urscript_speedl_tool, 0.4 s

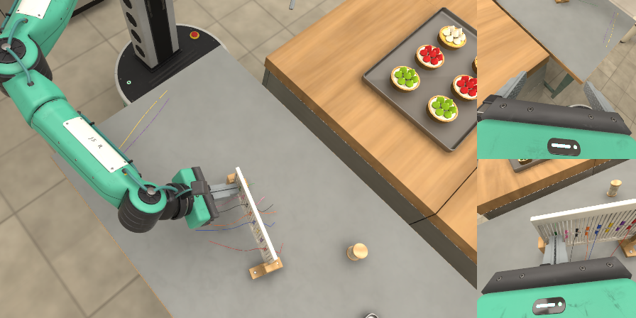R 36 724 230, 78 53 33, 39 1 -92, 1. L 134 693 756, -17 65 -74, -98 -4 19, 110. Camera 828, 6 92 39, 100 -7 0

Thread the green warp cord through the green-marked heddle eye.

speedl(in_tool([-0.001, 0.001, 0.012, 0.00, 0.00, 0.00]), a=5) # right
rq_move(234) # right
speedl(in_tool([0.000, 0.000, 0.000, 0.00, 0.00, 0.00]), a=5) # left
rq_move(0) # left
